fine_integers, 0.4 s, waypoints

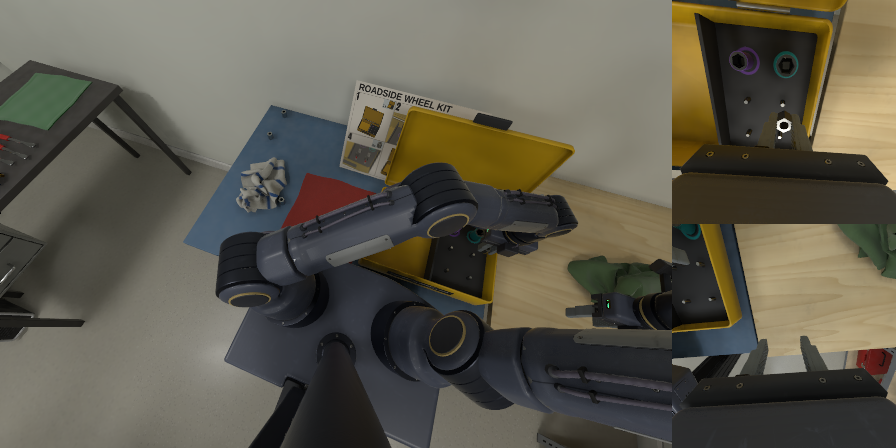R 239 -498 212, 0 0 -100, 1 -100 0, 46. L 373 -319 119, 0 0 -100, 1 -100 0, 18. Base. Head 21 67. Camera 27 17 786, 37 14 -92, 35 -94 0
23897,-49794,21184,-31404,-160,57,4629,37259,-31877,11873,31376,216,12,1827,0,0,0,3594,11675

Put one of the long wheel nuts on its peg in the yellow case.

23892,-49820,21177,-31412,-157,60,4629,37420,-31668,10579,31381,219,13,39,14,-3,2,3588,11667
